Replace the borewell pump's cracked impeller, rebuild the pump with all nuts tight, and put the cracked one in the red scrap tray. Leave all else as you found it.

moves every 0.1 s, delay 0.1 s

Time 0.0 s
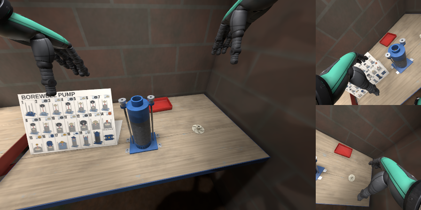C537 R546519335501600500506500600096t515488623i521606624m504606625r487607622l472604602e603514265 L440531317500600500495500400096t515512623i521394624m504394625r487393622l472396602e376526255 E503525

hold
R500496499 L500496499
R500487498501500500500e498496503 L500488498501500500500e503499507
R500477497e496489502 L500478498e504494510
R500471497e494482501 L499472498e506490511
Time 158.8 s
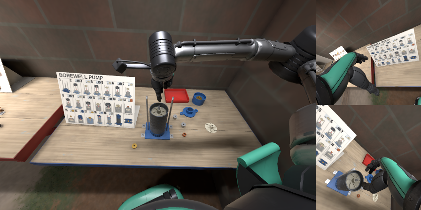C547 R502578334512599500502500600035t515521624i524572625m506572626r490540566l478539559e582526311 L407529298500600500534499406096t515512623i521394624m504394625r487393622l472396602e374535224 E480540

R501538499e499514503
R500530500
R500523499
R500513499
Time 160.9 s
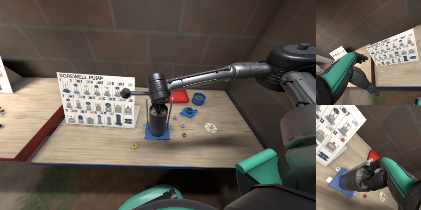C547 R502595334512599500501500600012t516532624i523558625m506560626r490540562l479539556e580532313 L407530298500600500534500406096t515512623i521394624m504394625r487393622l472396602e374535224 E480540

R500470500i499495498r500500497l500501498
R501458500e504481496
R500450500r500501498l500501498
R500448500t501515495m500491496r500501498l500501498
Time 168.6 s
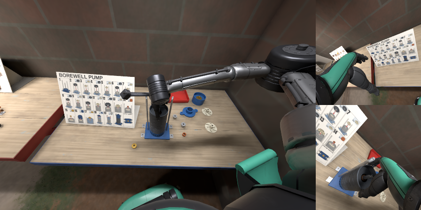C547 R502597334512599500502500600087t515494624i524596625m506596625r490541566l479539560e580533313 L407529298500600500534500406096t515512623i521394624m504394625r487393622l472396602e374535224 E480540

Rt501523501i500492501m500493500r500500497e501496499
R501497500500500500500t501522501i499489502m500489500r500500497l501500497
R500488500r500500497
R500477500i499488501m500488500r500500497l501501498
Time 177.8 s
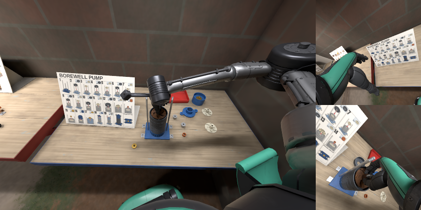C547 R502593333512599500502500600012t516534624i523560624m506561624r490541558l479540553e581529312 L407529298500600500534500406096t515512623i521394624m504394625r487393622l472396602e374536225 E480540

R500452501r500501499l500501499
R500451501
R502455502500499499500
R510461517500498500500r499501499
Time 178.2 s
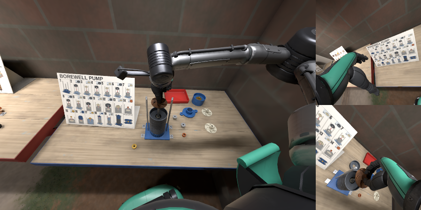C547 R502576334512599500502500600012t515534624i523560624m506562625r490542557l478541552e582524311 L407530299500600500534500406096t515512623i521394624m504394625r487393622l472396602e374536224 E480540

R518471535500497500500
R526486549500496500500
R531499556500496500500e522509488
R532510558500496500500e519511490
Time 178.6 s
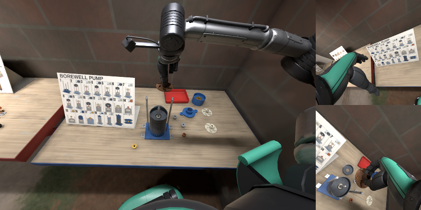C547 R510564349512599500497501600012t515534624i523560624m506562625r490542556l478542551e590524306 L407530299500600500534500406096t515512623i521394624m504394625r487393622l472396602e374536225 E480540

R531516558501496501500e514510492
R530520556501496501500
R531525555501496500500
R530531553501496500500
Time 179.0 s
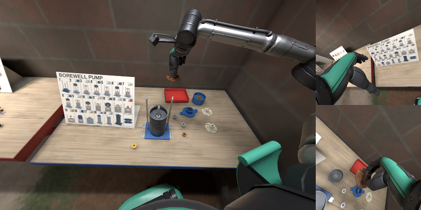C547 R524570373512599500491501600012t515534624i523560624m506562625r490542556l478542551e594528304 L407529298500600500534500406096t515512623i521394624m504394625r487393622l472396602e374535225 E480540

R528536551501496500500
R526541548501496501500
R524545545502495501500
R521550540502495500500e487515510
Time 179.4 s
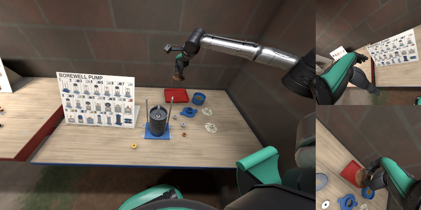C547 R534583391512599500486501599012t515534624i523560624m506562625r490542556l478542551e592532306 L407529298500600500534500406096t515512623i521394624m504394625r487393622l472396602e374535225 E480540

R518555535501496500500m500490495r500501499l500500499e483516511
R514559529501496501500e481520511
R511562522501496501500
R507559513501497500500
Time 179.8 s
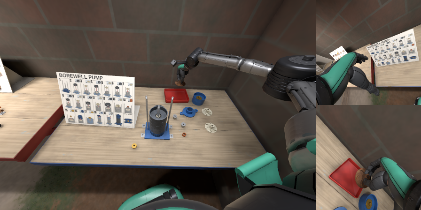C547 R543608407512599501479501598012t515534624i523560624m506562624r490543556l478542551e584542311 L407529298500600500534500406096t515512623i521394624m504394625r487393622l472396602e374535224 E480540

R503552506501497500500
R500535502
R499518500
R499507500
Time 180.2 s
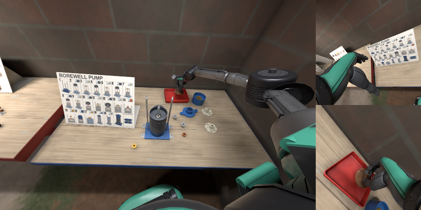C547 R545626410512599502475501597012t515534624i523560624m506562624r490543555l478542550e579549313 L407529298500600500534500406096t515512623i521394624m504394625r487393622l472396602e374535224 E480540

R499505500501500500500
hold
hold
R500500499
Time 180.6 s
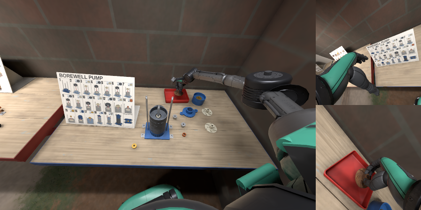C547 R545628410512599503475500597012t515534624i523560624m506562624r490543555l478542550e578550313 L407529298500600500534500406096t515512623i521394624m504394625r487393622l472396602e374535225 E480540

hold
R500501499
R500509500
R500518500
R500524500
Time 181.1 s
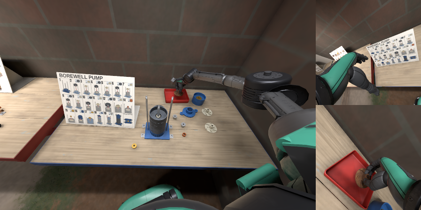C547 R545630410512599503475500597012t515534624i523560624m506562624r490543555l478542550e578551313 L407529298500600500534500406096t515512623i521394624m504394625r487393622l472396602e374535225 E480540

R500523500
R500517500
R500509500
hold
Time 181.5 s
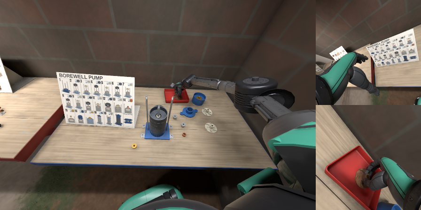C547 R545639410512599503475500597011t515534624i523560624m506561624r490543555l478542550e574555313 L407529298500600500534500406096t515512623i521394624m504394625r487393622l472396602e374535224 E480540

Rt502517494i499495499
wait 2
Rt502513496i500496499m500493497
R500503499500499500500t501504499i500499500m500497499
R500503499500500500500t500499500i500501500m500501500e500498501
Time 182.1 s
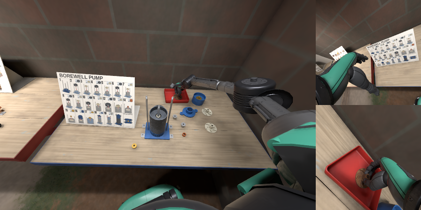C547 R545639410512599503475500597012t515534624i523560624m506562624r490543555l478542550e574556314 L407529298500600500534500406096t515512623i521394624m504394625r487393622l472396602e374535225 E480540

R501503499499501500500t500499500i500501500m500501500e498497502
Rt500498500i500502500m500502500
R500498500500499500500t500498500i500503500m500502500
R500487500t500493500i500507500m500506500r500499501l500499501
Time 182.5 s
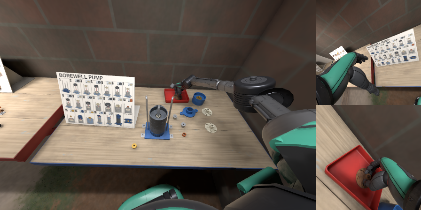C547 R545639410511599503476500597015t515532624i523561625m506564624r490543555l478542550e573555314 L407529298500600500534500406096t515512623i521394624m504394625r487393622l472396602e374535224 E480540

R501474499500497500500t500491500i500510500m500508500r500499502l501497503
R504458494500486500500i500507501m500505501r500499505l500499504
R508449485500473500500m500502501r500499504l501499503
R519452470500465500500r500499506l501500505
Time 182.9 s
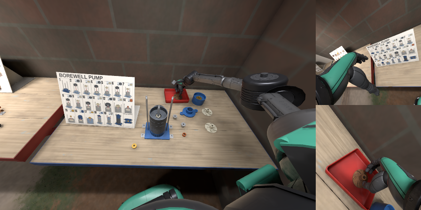C547 R545630409512599504467500595032t515523624i523571625m506571624r490542558l478539553e580550312 L407529298500600500534499406096t515512623i521394624m504394625r487393622l472396602e374535224 E480540

R528464455500462500500r500499505
R534480445500461501500r500499504l500500503
R536491442500461501500r500500502l500500502
R537499441499461501500
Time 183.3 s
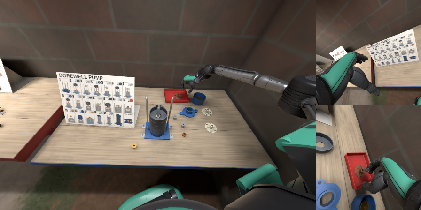C547 R557615390508599510421500561034t515522624i523571626m506571625r490540565l478539558e604545295 L407529298500600500534500406096t515512623i521394624m504394625r487393622l472396602e374535225 E480540

R537501441499462501500r500500501
R537503441499462501500
R537504441499461501500i500501500
R537506442499461501500
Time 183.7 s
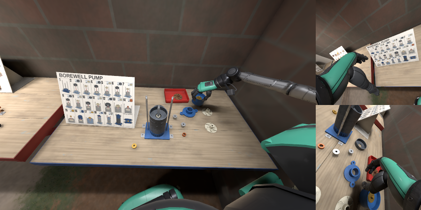C547 R572615366502599513401501511034t515522624i523571626m506571625r490540566l478539559e614542281 L407529298500600500534499406096t515512623i521394624m504394625r487393622l472396602e374535225 E480540

R536510443499462501500
R531517451499466500500
R525522462499471500500
R515520478498482500500
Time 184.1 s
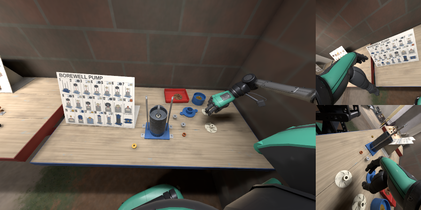C547 R584619346496599513406501466034t515522624i523572626m506571625r490540566l478539559e617540276 L407529298500600500534500406096t515512623i521394624m504394625r487393622l472396602e374535225 E480540

R505514492
R500509498
R500505500500500500500
R500503500
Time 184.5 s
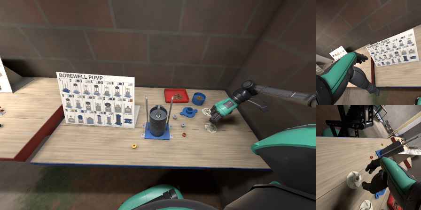C547 R587625340494599511413500451034t515522624i523572626m506571625r490540566l478539559e616541277 L407529298500600500534500406096t515512623i521394624m504394625r487393622l472396602e374535224 E480540

hold
hold
hold
R503511498
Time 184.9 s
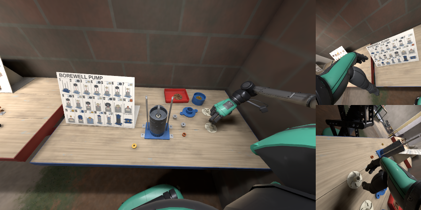C547 R587626340494599511413500451034t515522624i523572626m506571625r490540566l478539559e616541277 L407529298500600500534500406096t515512623i521394624m504394625r487393622l472396602e374535225 E480540

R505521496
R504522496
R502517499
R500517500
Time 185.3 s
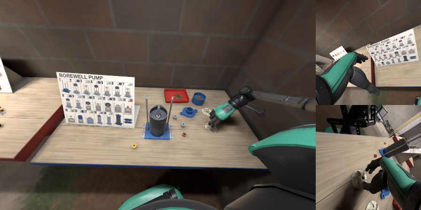C547 R589634339494599511413500451034t515522624i523572626m506571625r490540566l478539559e615543279 L407529298500600500534500406096t515512623i521394624m504394625r487393622l472396602e374535225 E480540

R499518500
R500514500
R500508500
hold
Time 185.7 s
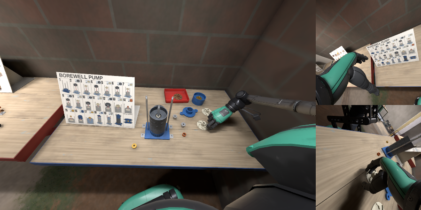C547 R589640339494599511413500451034t515522624i523572626m506571625r490540566l478539559e614546281 L407529298500600500534500406096t515512623i521394624m504394625r487393622l472396602e374535225 E480540

hold
hold
R500485500
R498470501500499500500
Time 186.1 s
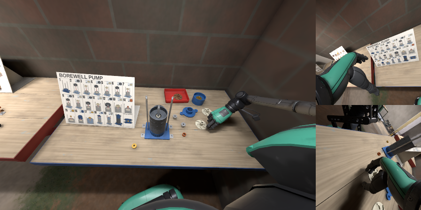C547 R589640339494599511413500451034t515522624i523572626m506571625r490540566l478539559e614546281 L407529298500600500534500406096t515512623i521394624m504394625r487393622l472396602e374535225 E480540

R486461505
R474464508
R471480510
R476498509
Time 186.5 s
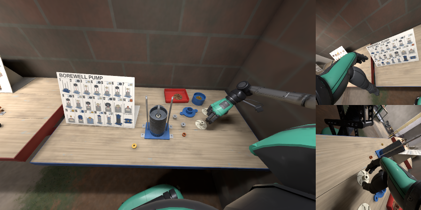C547 R582626342494599511413500451034t515522624i523572626m506571625r490540566l478539559e615542279 L407529298500600500534500406096t515512623i521394624m504394625r487393622l472396602e374535225 E480540

R486505505
hold
R500500500500500500500
hold
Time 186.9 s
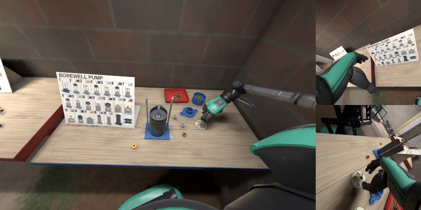C547 R577627344494599511413500451034t515522624i523572626m506571625r490540566l478539559e614543281 L407529298500600500534499406096t515512623i521394624m504394625r487393622l472396602e374535224 E480540

hold
hold
hold
hold
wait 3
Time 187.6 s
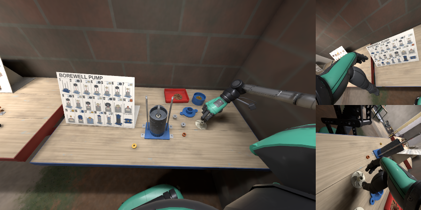C547 R577627344494599511413500451034t515522624i523572626m506571625r490540566l478539559e614544281 L407529298500600500534500406096t515512623i521394624m504394625r487393622l472396602e374535225 E480540

R496510502500501500500
R492520503500503500500
R493522503
R498517501
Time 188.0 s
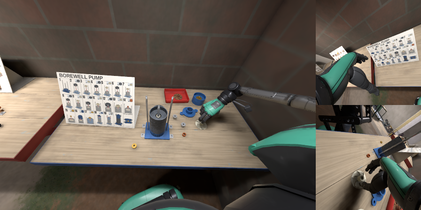C547 R574633345494599510412500453034t515522624i523572626m506571625r490540566l478539559e612546283 L407529298500600500534500406096t515512623i521394624m504394625r487393622l472396602e374535225 E480540

R500516500
R500518499
R500514500
R500508501
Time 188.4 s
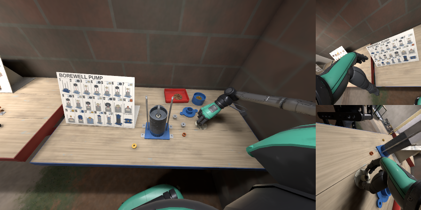C547 R574639345494599511412500453034t515522624i523572626m506571625r490540566l478539559e611548285 L407529298500600500534500406096t515512623i521394624m504394625r487393622l472396602e374535225 E480540

hold
hold
hold
R500499499500499500500t500504501i500494500m500495501
Rt500510501i500488500m500489501
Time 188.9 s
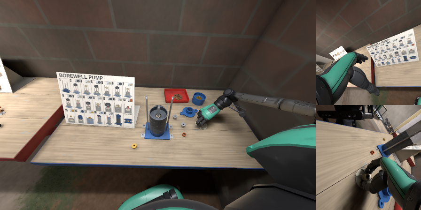C547 R574640345494599511412500453034t515522624i523572626m506571625r490540566l478539559e611549286 L407529298500600500534500406096t515512623i521394624m504394625r487393622l472396602e374535225 E480540

R500500500500500500500t500511500i500487500m500488500
R500500500500502500500i500494500m500493500
R500500500500501500500t500501499m500498499
R501500500500499500500t500508497i500497498m500496497r500500499l500500499
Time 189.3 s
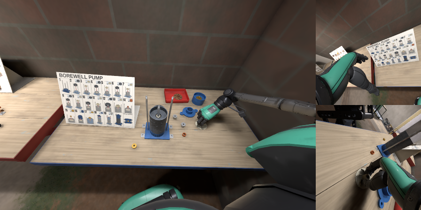C547 R574640345494599511412500453015t515530625i524561626m506561626r490540566l478539559e611549285 L407529298500600500534500406096t515512623i521394624m504394625r487393622l472396602e374535225 E480540

R500500500500499500500t501516495i499493497m499492496r500500497l501500497
R500499500500501500500t502520493i498491496m499490495
Ri498491497r500500497l501501497
R500498500500500500500m500491496r500500497
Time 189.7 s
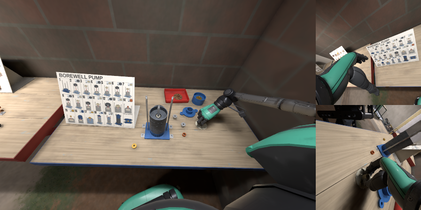C547 R575640345494599511412500453012t515532624i523560625m506560625r490540563l479539557e611549285 L407529298500600500534500406096t515512623i521394624m504394625r487393622l472396602e374535225 E480540

R500488500t502518494r500500497l500500498
R500474500500501500500r500500497l500500498
R499458499500511500500
R496446498500523500500t501518494r500501497l500501498
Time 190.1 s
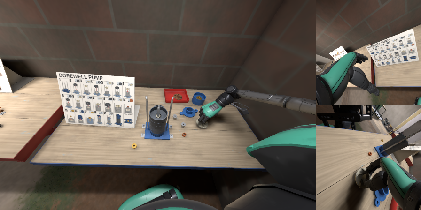C547 R574631345495599511409500458012t515532624i523560625m506560625r490540559l479540554e614545281 L407529298500600500534499406096t515512623i521394624m504394625r487393622l472396602e374535224 E480540

R492439497500530500500
R488437497499532500500e516474461
R482437497499532500500r500501499l500501499e512481462
R477438496499532500500e508482467
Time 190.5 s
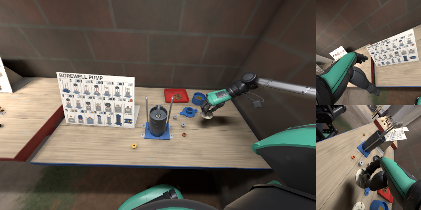C547 R570605344501599513400501502012t515532624i523560625m506560625r490541557l478541552e620534266 L407529298500600500534500406096t515512623i521394624m504394625r487393622l472396602e374535225 E480540

R472442495499532500500e505483473
R467445494499533500500r499501499l500500499
R460449493500533500500
R455454492500533500500
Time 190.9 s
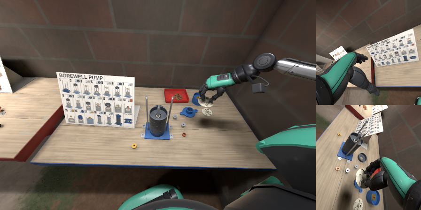C547 R559584342506599511409501541012t515532624i523560625m506560625r490542556l478542551e621529258 L407529298500600500534499406096t515512623i521394624m504394625r487393622l472396602e374535225 E480540

R450460491499532500500
R448466492499532500500
R446473493500532500500
R444477493501532501500e463538581
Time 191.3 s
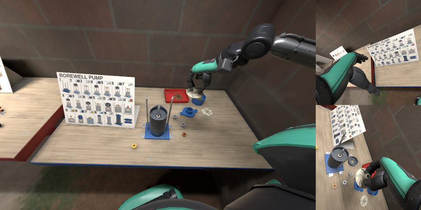C547 R535567339511599507441501581012t515532624i523560625m506560625r490542556l478541551e617534275 L407529298500600500534500406096t515512623i521394624m504394625r487393622l472396602e374535225 E480540

R441484492501532501500e442530587
R437491492501533500500e425514584
R441506491500532499500e421503567
R449521492500530499500e430494546
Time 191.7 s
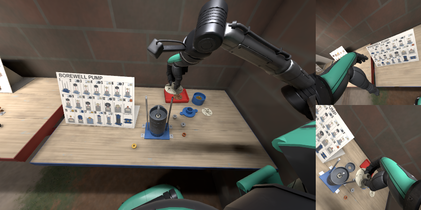C547 R510563335511599502483500599012t515532624i523560625m506560625r490542556l478541551e590542307 L407529298500600500534500406096t515512623i521394624m504394625r487393622l472396602e374535225 E480540

R469532495500520499500e459490523
R488535497500509499500e488491507
R500531499e503494499
R502524500e505498498
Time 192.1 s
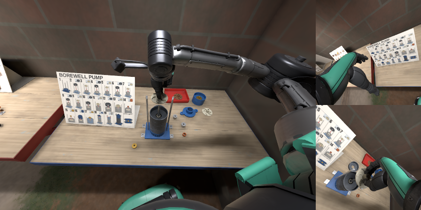C547 R502575334513599500502500600012t515532624i523560625m506560625r490542556l478541551e580539313 L407529298500600500534499406096t515512623i521394624m504394625r487393622l472396602e374535225 E480540

R501516500
R500509499
R500503500
hold
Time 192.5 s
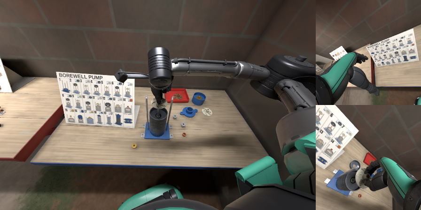C547 R502581334513599500501500600012t515532624i523560625m506560625r490542556l478541551e581539312 L407529298500600500534500406096t515512623i521394624m504394625r487393622l472396602e374535225 E480540

hold
hold
R501505499502490501500
R502509498504481502500
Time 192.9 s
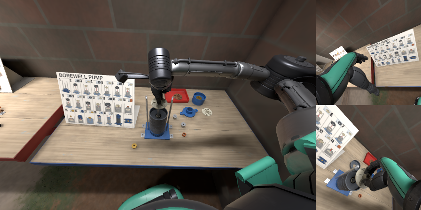C547 R502581334512599501500499600012t515532624i523560625m506560625r490542556l478541551e581539313 L407529298500600500534500406096t515512623i521394624m504394625r487393622l472396602e374535225 E480540

R502511498503485501500
R501510499502494501500
R500511500
R500513500
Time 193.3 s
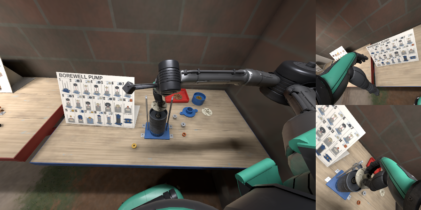C547 R502585334510599507483495598012t515533624i523560625m506560625r490542556l478541551e587541309 L407529298500600500534500406096t515512623i521394624m504394625r487393622l472396602e373535225 E480540

R500514499
R500514500
R500504501
R501500501500500500500
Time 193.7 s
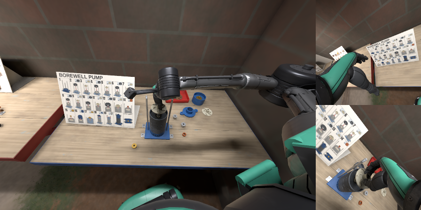C547 R502590333510599506483495598012t514532624i523560625m506560625r490542556l478541551e588543309 L407529298500600500534499406096t515512623i521394624m504394625r487393622l472396602e374535225 E480540

R501499501
hold
R500502501
R500511500
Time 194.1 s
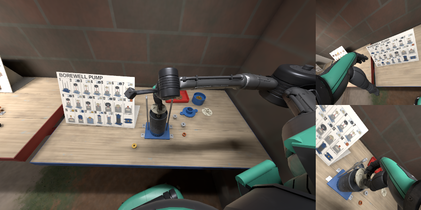C547 R502590334510599506483496598012t515532624i523560625m506560625r490542556l478541551e588543309 L407529298500600500534500406096t515512623i521394624m504394625r487393622l472396602e374535225 E480540

R500522500e500504500
R501530501
R501529501
R501521501
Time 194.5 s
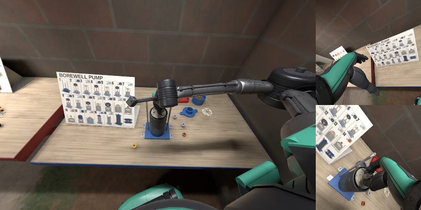C547 R502600334511599506483495598012t515532624i523560625m506559625r490542556l478541551e588546309 L407529298500600500534500406096t515512623i521394624m504394625r487393622l472396602e374535225 E480540

R500511501
hold
hold
Rt500519493m500493497
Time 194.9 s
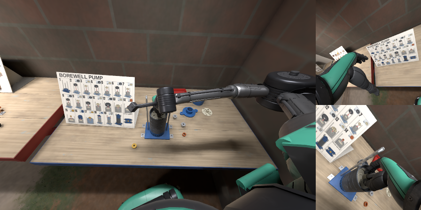C547 R502603334511599507483495598012t515532624i523560625m506559625r490542556l478541551e587547309 L407529298500600500534500406096t515512623i521394624m504394625r487393622l472396602e374535225 E480540

R501500501
Rt500514496i499493498m500495498
R501500501500499500500t500505499i500498499m500498499
Rt500499500i500501500m499500500
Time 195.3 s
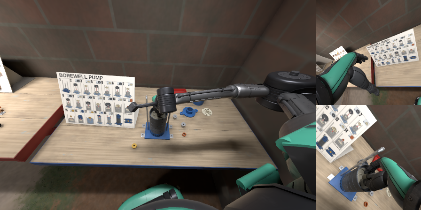C547 R502603334511599507482495598013t514531624i524560625m507560625r490542556l478541551e588547309 L407529298500600500534500406096t515512623i521394624m504394625r487393622l472396602e374535225 E480540

R501500501500500500500t500499500i500502500m500501500
R500499500500501500500t500499500i500502500m500502500
Rt500498500i500503500m500503500
R500498500500499500500t500495500i500507500m500507500r500499501l500499501
